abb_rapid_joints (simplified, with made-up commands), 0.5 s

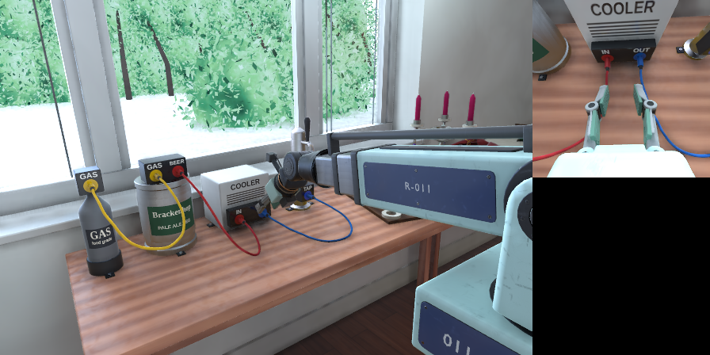R joints 94 81 46 52 6 -34 -8, 7 -720 894, 0 -74 -67, -100 0 0, 41. Torso joints 639. Base. Camera 502 115 1269, -49 -82 -29, -85 52 -5
MoveAbsJ [94.5,81.4,46.0,52.1,6.2,-33.6,-8.3], v10, fine, tool0;
g_MoveTo 40.5;
Set_torso [638.9];
Set_base [0.0,0.0,0.0];

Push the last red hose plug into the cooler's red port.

Stop;
